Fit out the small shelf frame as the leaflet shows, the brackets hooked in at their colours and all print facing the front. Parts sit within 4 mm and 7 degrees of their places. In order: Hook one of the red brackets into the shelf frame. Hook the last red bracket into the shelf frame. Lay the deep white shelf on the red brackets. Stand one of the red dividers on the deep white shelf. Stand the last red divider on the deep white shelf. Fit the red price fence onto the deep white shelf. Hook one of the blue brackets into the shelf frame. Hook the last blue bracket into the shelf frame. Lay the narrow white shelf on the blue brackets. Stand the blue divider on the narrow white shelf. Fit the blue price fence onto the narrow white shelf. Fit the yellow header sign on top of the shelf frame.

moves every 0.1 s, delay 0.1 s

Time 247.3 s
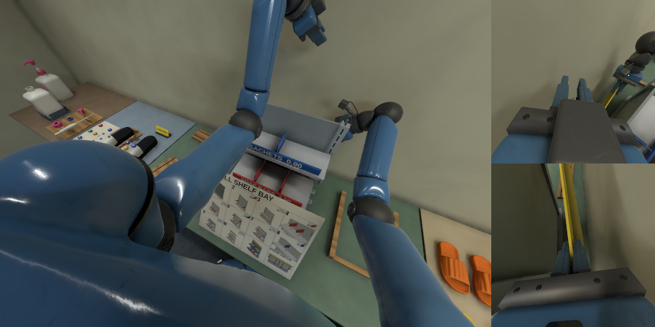C552 R571616379438571534538489592009e581608289 L554538399571555543512550414020e498579346

R483449509504498499500
R483449508504498499500 L500499499
R482449508503497499500
R483450508503498500500
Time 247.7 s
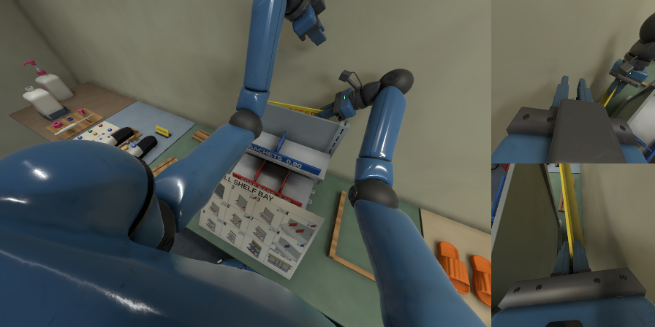C552 R564594382439571536535483592009e579596296 L554538399571556543512550414020e498579346

R484455506503498500500
R487463505503498500500
R491473503502499500500
R494483502502500500500
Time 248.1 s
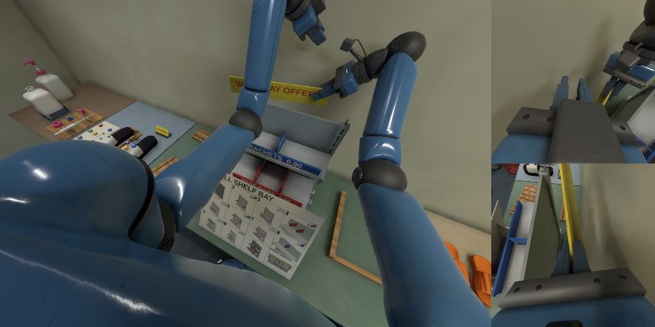C552 R557576385439570536532480593009e576582301 L554538399571556543512550414020e498579346

R497492501
hold
hold
R500499499
R500494499e500494500 L500494500e500496500
